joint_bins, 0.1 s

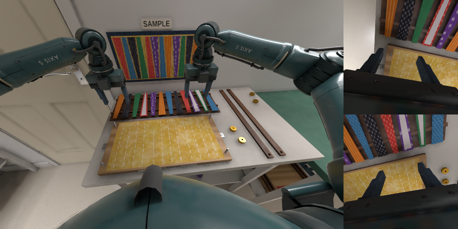R joints 97 37 -85 91 -84 99 -123, 494 -171 134, -1 0 -100, -4 -100 0, 73. L joints 96 34 -85 86 -85 98 -129, 510 160 125, -1 0 -100, -3 -100 0, 74. Torso joints 335. Base. Head -8 45. Camera 109 -12 415, 70 -10 -71, -14 -99 0

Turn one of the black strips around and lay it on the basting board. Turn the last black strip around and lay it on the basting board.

122 116 127 115 122 123 125 88 123 123 125 117 124 122 121 92 129 128 128 128 128 128
